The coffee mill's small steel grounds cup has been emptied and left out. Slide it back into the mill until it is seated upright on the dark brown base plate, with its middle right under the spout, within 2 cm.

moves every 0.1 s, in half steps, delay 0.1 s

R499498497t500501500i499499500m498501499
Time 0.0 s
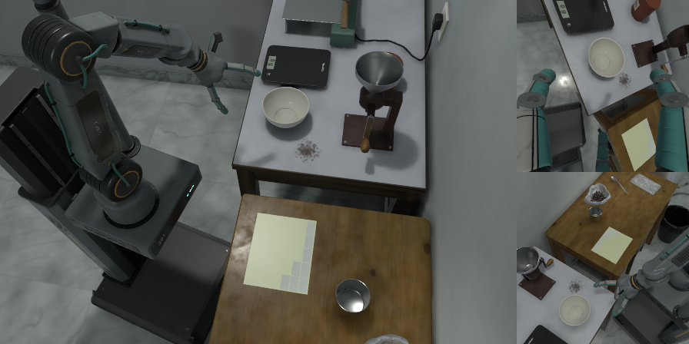C559 R468747472550584523553491416142t500418647i571541647m429541647e399647407

Rt500503500i495497501m486508492
Rt500521506i480488506m482511488
Rt500530507i480488505m482510487
Rt500530506i479488504m485508488
Rt500528502i483491501m490506491
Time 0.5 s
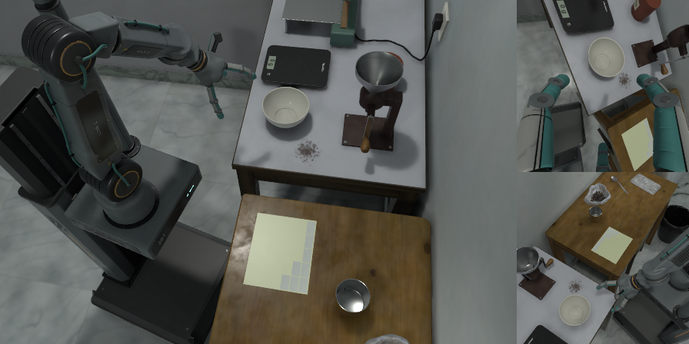C559 R468747472550584523553491416129t500446654i550529652m409552633e399647407

Rt500520499i487493499
Rt500514498i490494498
Rt500509498i492495498
Rt500508497i493496497
Rt500508497i493496497
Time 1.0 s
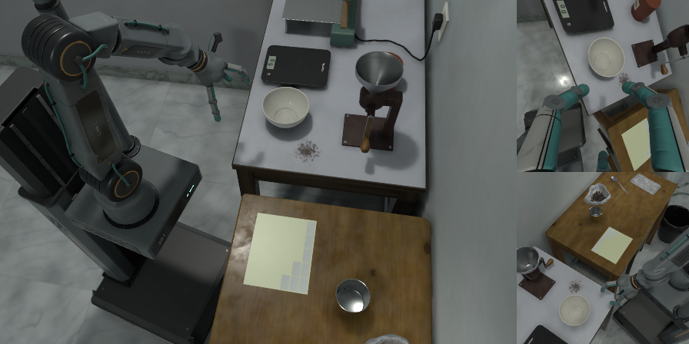C559 R468747472550584523553491416104t500470652i534519650m404556628e399647407

Rt500508496i494497497
Rt500506497
Ri498499499
Rt500502499
hold
hold
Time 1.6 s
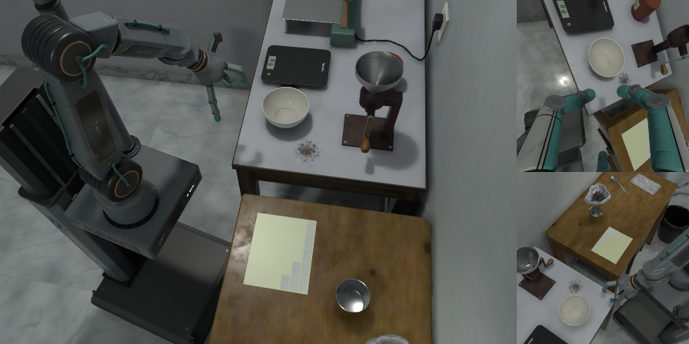C559 R468747472550584523553491416094t500479647i528516647m404556628e399647407

hold
hold
R500498496
hold
hold
R501498498
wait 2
R509502480
R520508461499500502500
R536516428497500501500
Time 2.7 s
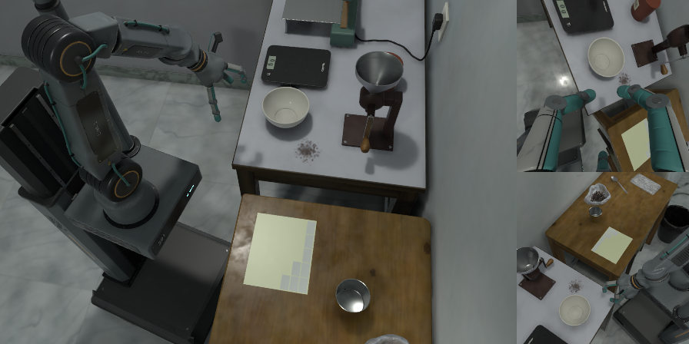C559 R469747471550584523553491416094t500479647i528516647m404556628e399647407

R552526403495498502500
R565534376493498501500
R577540358491498500500
R582546346490500497500
R585546341490500494500
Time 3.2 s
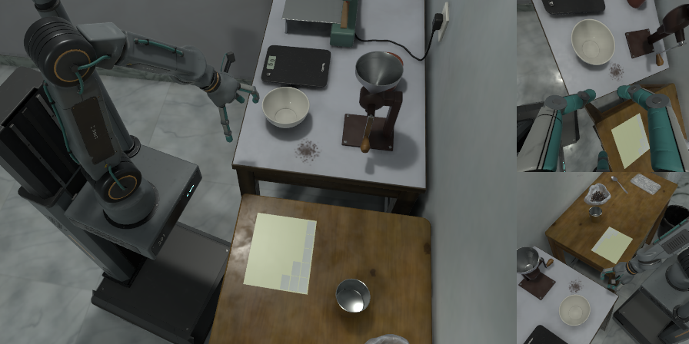C559 R480753451549585520554489417094t500479647i528516647m404556628e402647404

R584546343489502491500
R582544342487502490500
R582544342486504488500
R581544339485504487500
R583546336482504483500
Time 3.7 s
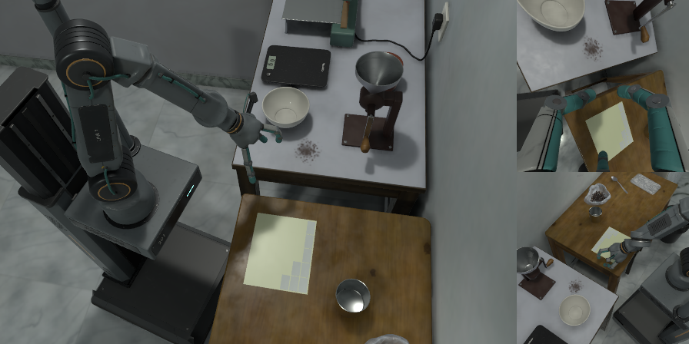C559 R495763422554583514553480418094t500479647i528516647m404556628e415649402

R584548334480506482500
R585550332477508480500
R584552334475510479500
R583556336472510477500
R583558340467512477500
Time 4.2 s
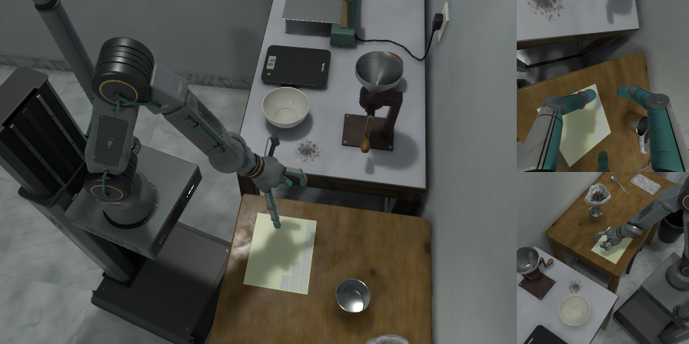C559 R512772392563578501547464419094t500479647i528516647m404556628e435657393

R584562343464514478500
R585564348463514477500
R583562361463514479500
R577560376465514480500
R568552396469512485500
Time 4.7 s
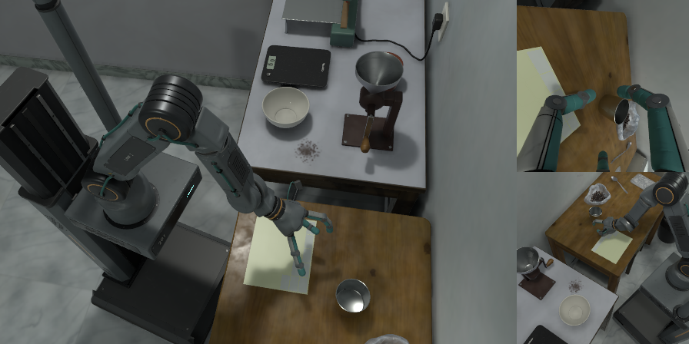C559 R527783365572567482535443426094t500479647i528516647m404556628e451668383

R560548414474510485500
R542534441481508489500
R526520466
hold
hold
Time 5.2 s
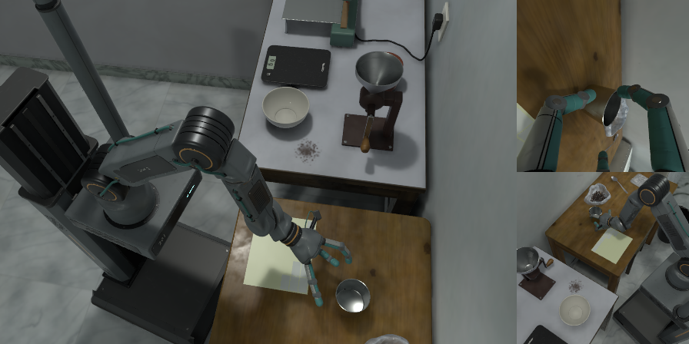C559 R538791348576557467525429434094t500479647i528516647m404556628e464682376

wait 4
R499498502
hold
hold
hold
R512510491
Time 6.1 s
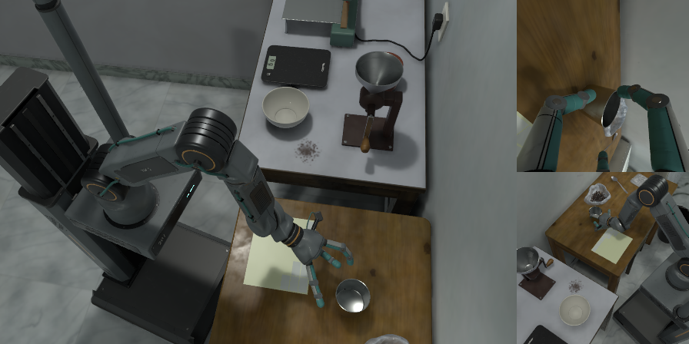C559 R538791348576556467524428435094t500479647i528516647m404556628e464682377

R528522479
R545534465
R550540459
R546536459
R536528465
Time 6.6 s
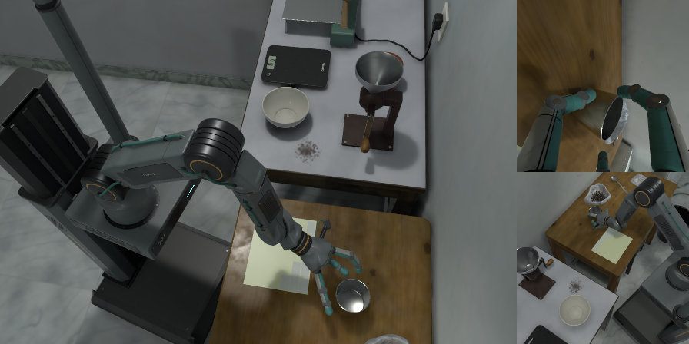C559 R545797343576556467524428435094t500479647i528516647m404556628e469689373

R523518476
hold
R503502495
hold
hold
hold
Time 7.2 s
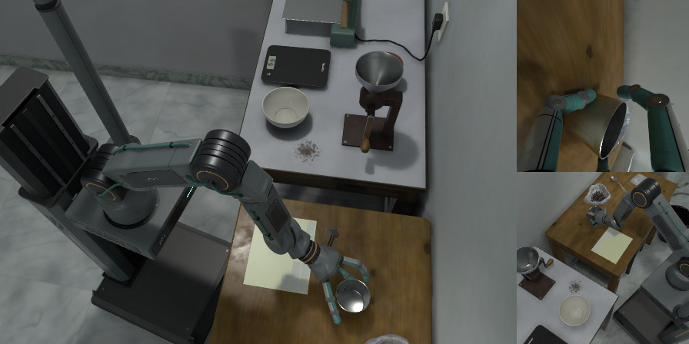C559 R548799340576556467524428435094t500479647i528516647m404556628e470692371

Rt500503500i492495500m504497504
Ri490494500m515491512
Ri489494500m517490514
Ri492495499m517490512
Rm514492508
Rt500501499i497498499m512493506
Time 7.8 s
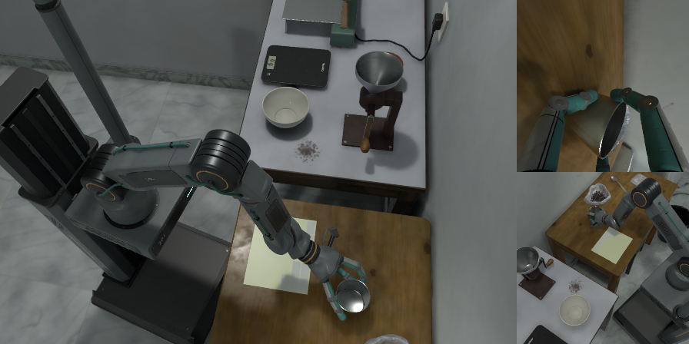C559 R548799340576556467524428435071t500482647i518510647m420546642e470692371

Rt500502499i494498499m514492506
Rt500503498i491498498m517490507
Rt500505497i489498497m519489507
Rt500506497i486499496m520488507
Rt500507497i485500494
Rt500508498i483500493
hold
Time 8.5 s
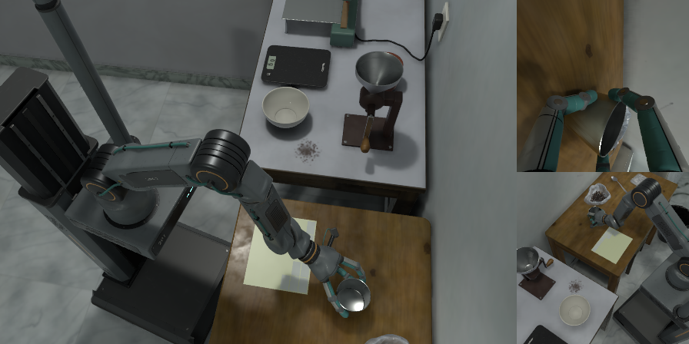C559 R548799340576556467524428435066t500482646i517508648m425543644e470692371

hold
R498502508
R498504520500498500500
R497504537500496500500
R496504555500494500500
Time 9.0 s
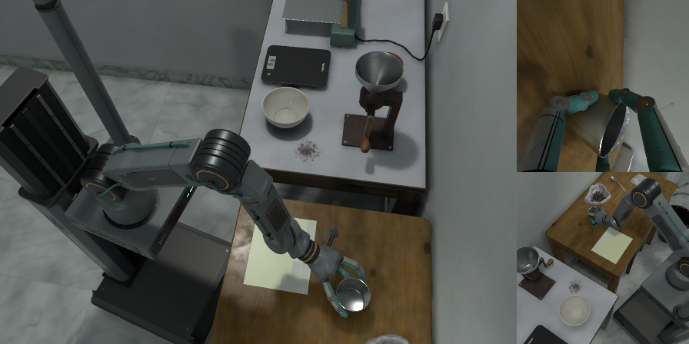C559 R548799341576556467524428435066t500484647i516509648m424544643e471692372

R495504578500492500500
R493502599500490500500
R493502620502488501500
R492502633502486501500
R492502640502486501500
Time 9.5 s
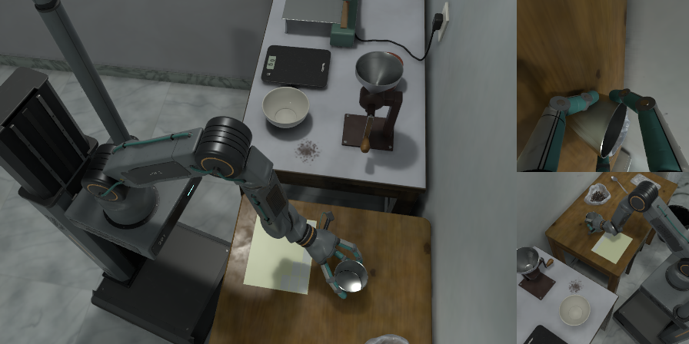C559 R548800358578556471528428436066t500484647i516510648m424544643e472690383

R490502644500486500500
R490502644500486500500
R490502645500484500500
R491502646502484501500
R490500644503484499500
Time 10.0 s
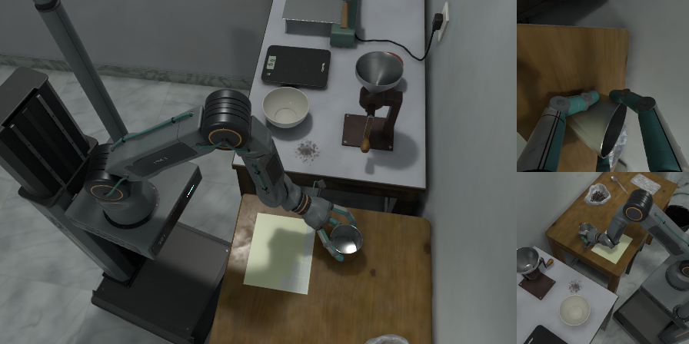C559 R546800385580556478534428439066t500484647i516510648m424544643e473689400

R491494639513486498500
R489488634524486495500
R490486632524486495500
R492490629516484495500
R492500624505486498500
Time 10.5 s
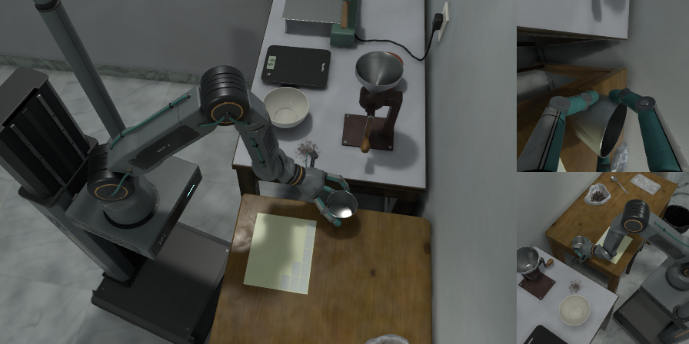C559 R545798411582556491538433437066t500484647i516509648m425545643e470688414

R496508617495488502500
R497520611482490504500
R498528609474490506500
R496520617480488503500
R491506623493484501500
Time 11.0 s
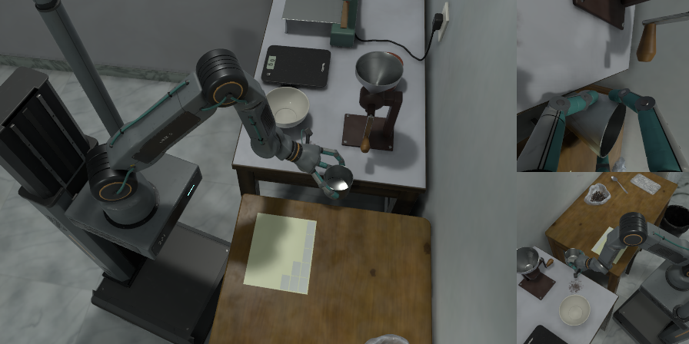C559 R544801431582556493543430443066t500484647i516509647m424543643e469691426

R484502626504482497500
R479500619508480493500
R472496599513480482500
R463492578516478472500
R461492561517474470500
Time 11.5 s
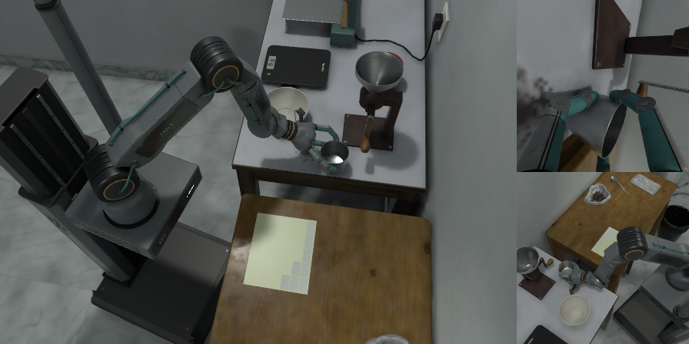C559 R541801456585552503546427450066t500485646i516510648m425545643e464694441

R461494549514472471500
R471496534511476481500
hold
hold
hold
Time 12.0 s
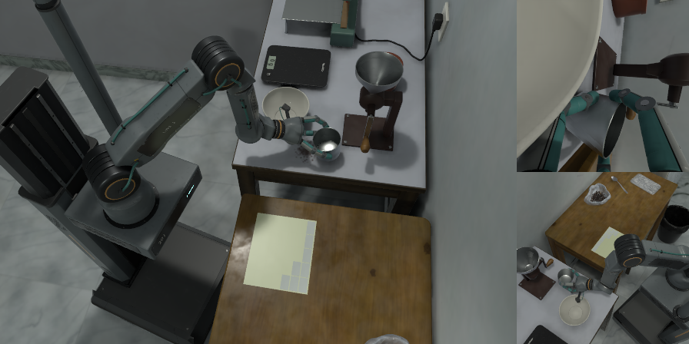C559 R536799464590539518543424451066t500485646i516510648m425546643e465698444

hold
hold
R511500504501494498500
R525500512501490498500
R545500523498488503500
